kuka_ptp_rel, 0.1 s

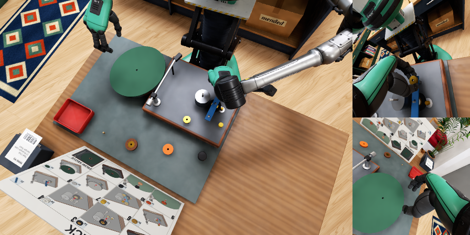R joints 103 75 -76 133 -108 86 -119, 441 -229 1050, -1 0 -100, 100 -8 -1, 48, tips 15 15 125, 24 79 126, 7 79 125, -10 40 66, -21 39 59. L joints 113 42 -111 93 -45 92 66, 419 149 943, 1 -2 -100, 93 37 0, 17, tips 17 -27 125, 24 -59 126, 6 -59 125, -10 -43 56, -22 -42 51. Torso joints 232. Base. Camera 745 163 1588, -25 -18 -95, -40 92 -6

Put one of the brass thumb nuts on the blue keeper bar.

R: GRIP(48.6)
L: PTP_REL {A1 -0.33, A2 -2.53, A3 0.48, A4 -0.31, A5 -3.11, A6 4.11, A7 -7.80}
L: GRIP(1.8)
